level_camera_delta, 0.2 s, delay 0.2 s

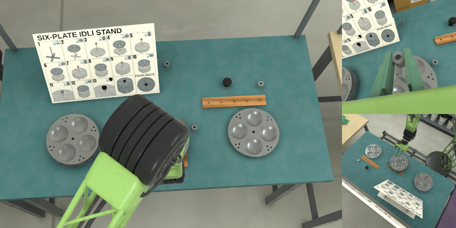R -8 1280 472, -4 55 84, 100 0 4, 20. Base. Camera 1497, 1 93 36, 100 -1 0

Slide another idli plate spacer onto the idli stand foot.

R488497482500499500490 B500500500
